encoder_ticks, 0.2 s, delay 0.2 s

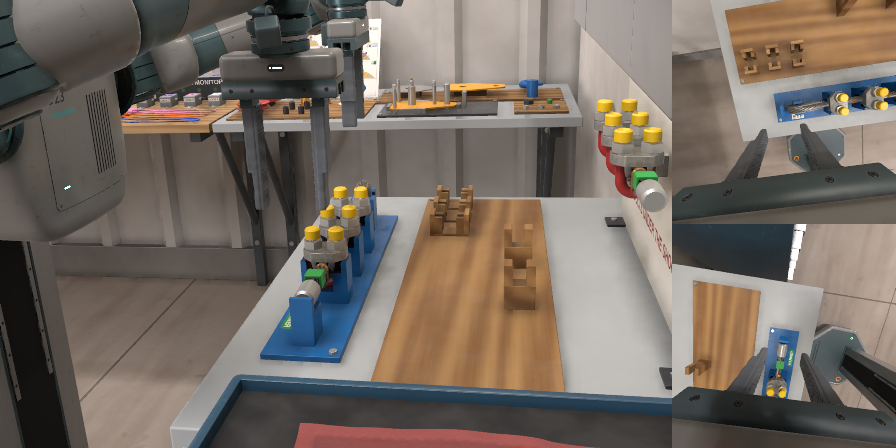R joints 109 43 -88 111 -71 99 -23, 532 -208 192, 0 0 -100, -100 -6 1, 60. L joints 106 53 -81 120 -71 103 -107, 486 271 190, 0 0 -100, 6 -100 0, 60. Torso joints 613. Camera 818 -1006 447, -27 91 -33, 96 26 -6
3286,2538,1052,3316,1235,3176,1783,60,3252,2656,1125,3414,1241,3223,828,60,613

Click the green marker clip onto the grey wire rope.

done
